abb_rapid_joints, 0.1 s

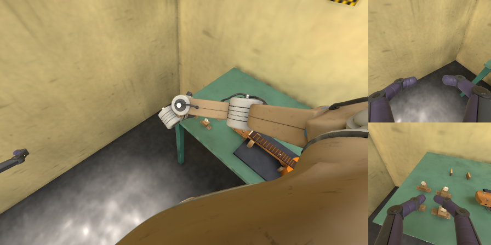R joints 46 13 -65 62 -46 -102 -119, 490 -328 123, 38 -76 -53, -88 -47 5, 16, tips 0 -17 146, 0 16 147. L joints 1 52 -2 127 -38 -37 162, 472 324 287, 85 -23 -47, -26 -96 0, 47, tips 0 32 130, 0 -31 131. Torso joints 678. Base. Head -28 54. Camera 80 -33 686, 51 -28 -81, -47 -88 0
T_ROB_R: MoveAbsJ [46.0,12.8,-64.5,61.6,-46.3,-102.3,-119.0], vmax, fine, tool0;
T_ROB_R: g_MoveTo 15.9;
T_ROB_R: Set_thumb [0.0,-16.6,146.1];
T_ROB_R: Set_index [0.0,15.9,146.7];
T_ROB_L: MoveAbsJ [0.6,51.9,-1.8,126.5,-38.3,-37.2,161.8], vmax, fine, tool0;
T_ROB_L: g_MoveTo 47.0;
T_ROB_L: Set_thumb [0.0,32.1,130.1];
T_ROB_L: Set_index [0.0,-31.5,130.7];
Set_torso [678.1];
Set_base [0.0,0.0,0.0];
Set_head [-28.1,54.2];

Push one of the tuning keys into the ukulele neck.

T_ROB_R: MoveAbsJ [43.4,12.6,-61.6,60.2,-43.8,-103.1,-116.5], vmax, fine, tool0;
T_ROB_R: g_MoveTo 31.5;
T_ROB_R: Set_thumb [0.0,-24.3,146.1];
T_ROB_R: Set_index [0.0,23.8,146.7];
T_ROB_L: g_MoveTo 47.4;
T_ROB_L: Set_thumb [0.0,32.7,131.0];
T_ROB_L: Set_index [0.0,-31.8,130.6];
